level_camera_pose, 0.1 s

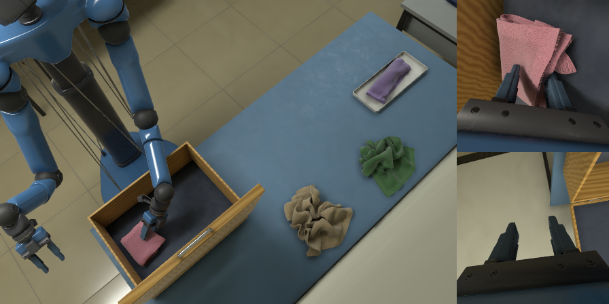R -679 1291 226, 46 70 -55, 77 1 64, 51. L -438 1560 383, -42 73 -53, 57 67 48, 42. Base. Camera 2425, -6 90 43, 100 7 0
R330823307546570445577501564051 L391890346458573447557567548042 B500500500

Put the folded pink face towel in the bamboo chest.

L392889347460575448558565549042
